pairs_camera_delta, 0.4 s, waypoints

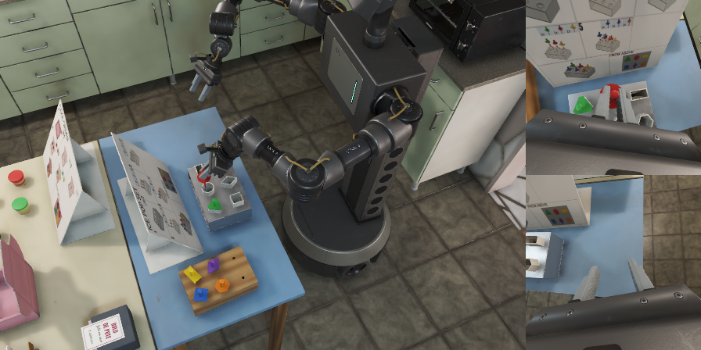R -251 -314 1825, -48 75 45, -59 -66 46, 52. L -198 -6 1592, -59 47 65, -1 -81 58, 13. Camera 1501, 2 -58 -82

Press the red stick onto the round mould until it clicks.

R: position x=+0 y=+0 z=+0 rotation rx=+0.1 ry=-0.1 rz=-0.2 | L: position x=+4 y=-6 z=+11 rotation rx=+0.0 ry=+0.2 rz=+0.0 grip=-7
